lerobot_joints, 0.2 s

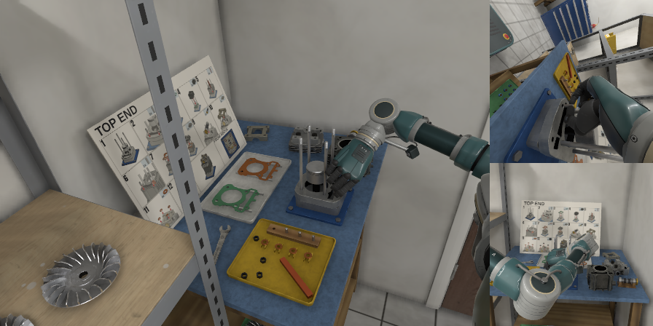R joints -33 55 46 93 115 -89 -119, 345 -461 871, 52 14 -84, -3 99 15, 0, tips 18 36 106, 19 53 108, 6 44 68, -10 42 60, -22 40 55. Torso joints 654. Base. Camera 206 216 1443, 41 -72 -57, -90 -43 -10
{"j1.pos": -33.4, "j2.pos": 55.2, "j3.pos": 46.4, "j4.pos": 93.0, "j5.pos": 114.9, "j6.pos": -88.7, "j7.pos": -118.7, "grip.pos": 0, "thumb_x.pos": 17.9, "thumb_y.pos": 36.0, "thumb_z.pos": 106.3, "index_x.pos": 19.4, "index_y.pos": 53.2, "index_z.pos": 108.0, "middle_x.pos": 6.2, "middle_y.pos": 43.9, "middle_z.pos": 67.6, "ring_x.pos": -9.9, "ring_y.pos": 41.5, "ring_z.pos": 59.9, "little_x.pos": -21.6, "little_y.pos": 40.2, "little_z.pos": 54.7, "t1.pos": 654.0, "forward.pos": 0.0, "left.pos": 0.0, "turn_left.pos": 0.0}

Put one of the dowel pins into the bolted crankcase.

{"j1.pos": -33.2, "j2.pos": 55.1, "j3.pos": 45.8, "j4.pos": 92.8, "j5.pos": 114.8, "j6.pos": -88.5, "j7.pos": -118.9, "grip.pos": 0, "thumb_x.pos": 18.7, "thumb_y.pos": 39.7, "thumb_z.pos": 104.6, "index_x.pos": 19.0, "index_y.pos": 50.6, "index_z.pos": 107.0, "middle_x.pos": 6.2, "middle_y.pos": 43.9, "middle_z.pos": 67.2, "ring_x.pos": -9.9, "ring_y.pos": 41.5, "ring_z.pos": 59.5, "little_x.pos": -21.5, "little_y.pos": 40.1, "little_z.pos": 54.7, "t1.pos": 654.0, "forward.pos": 0.0, "left.pos": 0.0, "turn_left.pos": 0.0}
